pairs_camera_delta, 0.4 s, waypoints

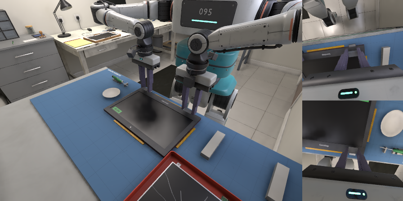R -22 -64 733, 2 79 61, -72 -41 56, 34. L 151 32 601, 2 79 61, 73 41 -55, 34. Base. Camera 443, -2 -79 -61

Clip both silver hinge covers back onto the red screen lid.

R: position x=+2 y=+2 z=+4 rotation rx=+0.3 ry=+0.3 rz=+0.1 grip=-34 | L: position x=+2 y=+2 z=+4 rotation rx=+0.1 ry=+0.3 rz=-0.1 grip=-34 | base forward=+0 left=+0 turn_left=+0.0
